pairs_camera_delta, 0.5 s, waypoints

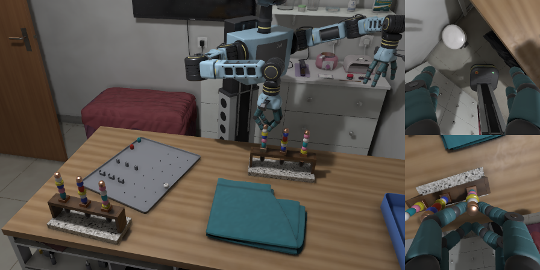R 241 -36 1244, 0 85 52, -90 -23 38, 11, tips 19 -13 130, 19 14 130, -19 5 128, -19 -8 128. L 729 -231 1372, 1 85 52, -84 29 -47, 112, tips 19 66 131, 19 -66 131, -19 -66 131, -19 66 131. Base. Camera 1657, 0 -85 -52

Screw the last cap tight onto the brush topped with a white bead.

R: position x=+12 y=+12 z=-20 rotation rx=+0.1 ry=+64.6 rz=+39.5 grip=-11 thumb thumb_x=+0 thumb_y=+7 thumb_z=-2 index index_x=+0 index_y=-11 index_z=-4 middle middle_x=+0 middle_y=-4 middle_z=-2 ring ring_x=+0 ring_y=+4 ring_z=-2 | L: position x=+0 y=+0 z=+0 rotation rx=-0.1 ry=+0.0 rz=+0.0 | base forward=+0 left=+0 turn_left=+0.0
